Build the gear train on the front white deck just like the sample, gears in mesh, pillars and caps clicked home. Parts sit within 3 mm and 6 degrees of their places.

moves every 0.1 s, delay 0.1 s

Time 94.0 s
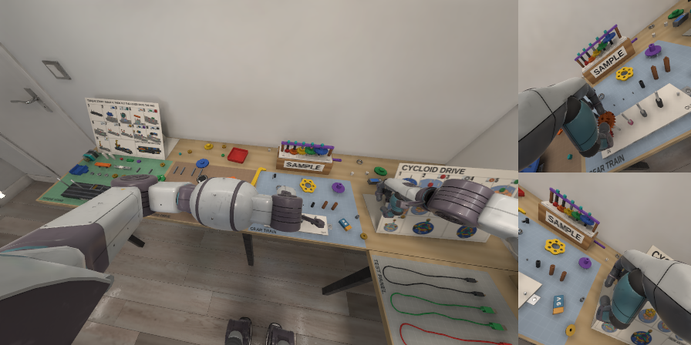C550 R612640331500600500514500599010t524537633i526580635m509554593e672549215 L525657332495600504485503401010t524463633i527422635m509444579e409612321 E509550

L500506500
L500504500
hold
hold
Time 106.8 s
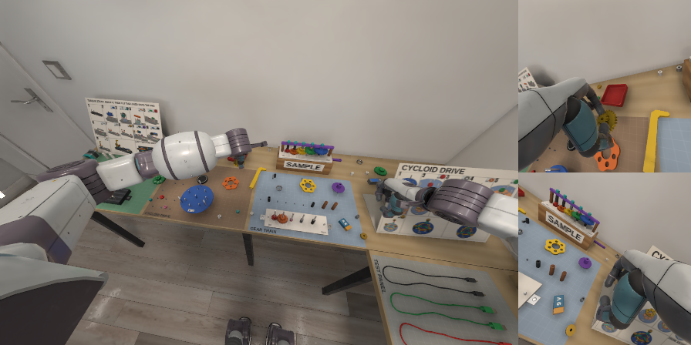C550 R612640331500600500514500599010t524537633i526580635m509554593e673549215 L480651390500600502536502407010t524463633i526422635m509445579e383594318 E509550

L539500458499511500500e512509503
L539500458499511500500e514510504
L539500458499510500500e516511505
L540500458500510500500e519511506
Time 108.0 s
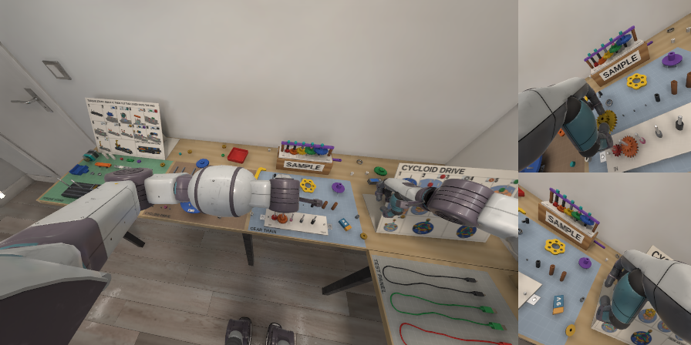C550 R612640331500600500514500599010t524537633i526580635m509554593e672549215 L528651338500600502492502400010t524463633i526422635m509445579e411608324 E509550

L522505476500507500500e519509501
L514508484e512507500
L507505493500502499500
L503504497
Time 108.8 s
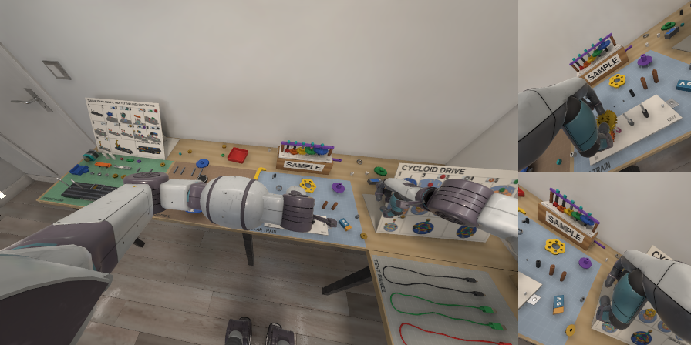C550 R612640331500600500514500599010t524537633i526580635m509554593e673549215 L535654331501600502485502401010t524463633i526422635m509445579e417611324 E509550

hold
L500503500502500500500
L500506500504500501500
L500508500
L501507500
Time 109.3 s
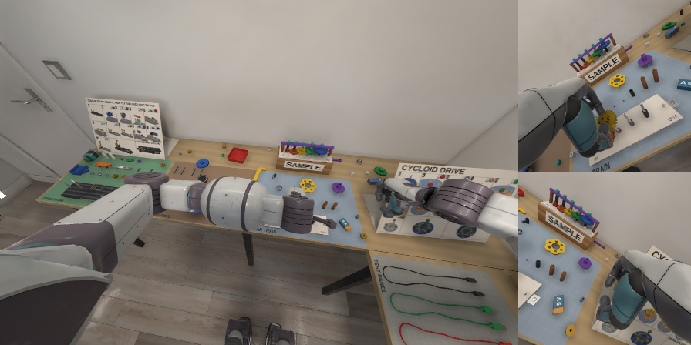C550 R612640331500600500514500599010t524537633i526580635m509554593e673549215 L535656331500600505485505401010t524463633i526422635m509445579e417612324 E509550

L500507500
L500506500
hold
L500501500
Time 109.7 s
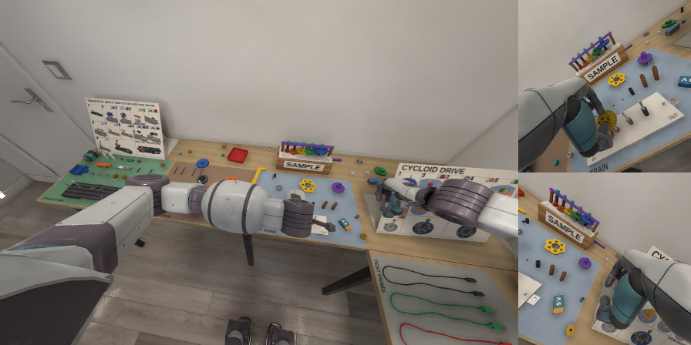C550 R612640331500600500514500599010t524537633i526580635m509554593e673549215 L535658331500600505485505401010t524463633i526422635m509445579e417613323 E509550

hold
hold
L500505500
L500511500500501500500
L500519500500502500500e497503497
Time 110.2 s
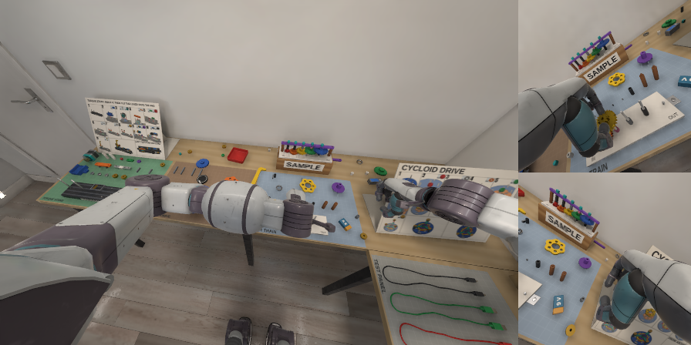C550 R612640331500600500514500599010t524537633i526580635m509554593e673549215 L535660331500600505485505401010t524463633i526422635m509445579e417614322 E509550

L500522500501503500500e496503497
L500520500501503500500e495502497
L499515500500504500500
L500510500500504500500
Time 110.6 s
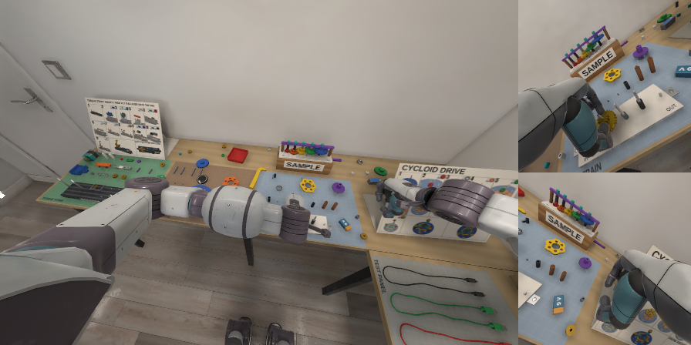C550 R612640331500600500514500599010t524537633i526580635m509554593e673549215 L535668331499600506481506402010t524463633i526422635m509445579e415614321 E509550

L499509500500504500500
L500506500
L500504500
L500503500
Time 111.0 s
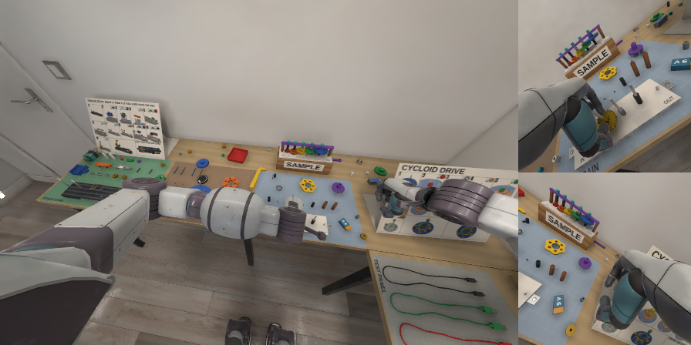C550 R612640331500600500514500599010t524537633i526580635m509554593e673549215 L535671331499600506476505403010t524463633i526422635m509445579e414614320 E509550

hold
L500501500
hold
Lt501497499i501504498
R498500501 Lt500499500i500501500
R495501502500499500500 L500500500t500501500i500499500
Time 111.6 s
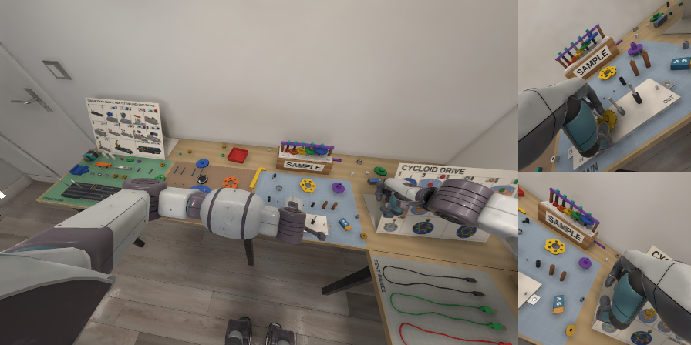C550 R612640331500600500514500599010t524537633i526580635m509554593e673549215 L535671331500600506476506403010t524463632i526422635m509445579e414615320 E509550

R487503505500496500500
R479505509500493500500 Lt500501500i500499500
R469508514500490500500 Lt500501500
R460510517500488500500 Lt500504500i500497500
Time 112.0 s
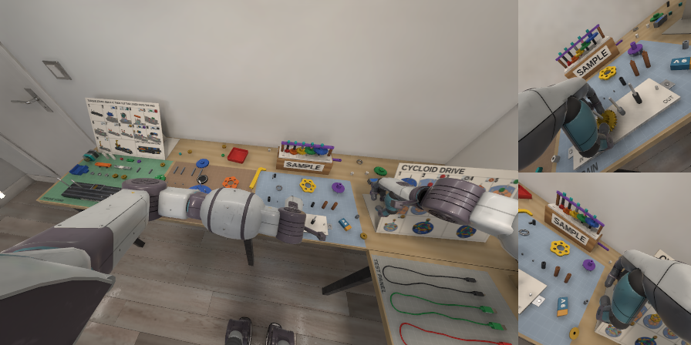C550 R606642334500600500508500600010t524537633i526580635m509554593e672552222 L535671331500600506476506403012t524465632i526420635m509445579e414615320 E509550

R454511519500486500500 L500498500t500506501i499494500m500501504
R452511520500485500500 L500494500t500504501m500502508
R452511520500485500500e491516544 L500486500m500502509
R452511520500485500500e489515545 L499477501m500500508
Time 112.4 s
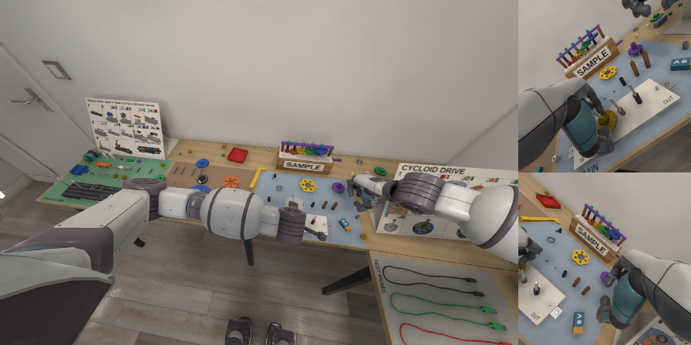C550 R587646341500600500488500599010t524537633i526580635m509554593e669560239 L535670331500600506476506403019t524470633i525414635m509446585e414614321 E509550

R453512519501485500500e487515543 L497468503499502500500m500499506e496484510
R457515517501486501500e486516539 L494464507499504500500i500501500e491479512
R465519514500489501500 L488467516499507500500m500499502e479473510
R475524510500492501500 L480477523498510500500e467471506
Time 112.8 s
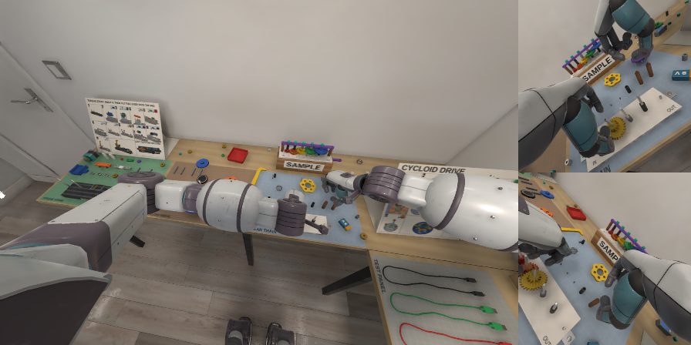C550 R569652349500600500468500595010t524537633i526580635m509554593e663566256 L533657333500600506473505404019t524470633i525414635m509446592e410606325 E509550

R485523506 L473486533498514500500m500500501e454466501
R493521502500498500500 L468495538497516500500e449464496
R498512501 L467500539497517500500e450464492
R499507500 L469504537498516500500e457469490
